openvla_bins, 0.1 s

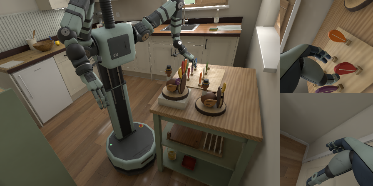R -156 25 625, 11 83 55, 60 39 -70, 81, tips 13 -10 103, 18 89 104, 3 90 105, -11 90 102. L 402 -225 1263, 19 74 64, -85 -21 49, 40, tips 13 -13 104, 20 -66 106, 5 -65 105, -8 -34 55. Base. Camera 699, -11 -83 -55

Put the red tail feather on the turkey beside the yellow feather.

128 128 128 128 128 128 255 128 128 128 128 128 128 128 128 128 128 128 128 129 136 133 128 128 128 98 128 128 128 128 129 128 128 129 128 128 128 128 128 128 128
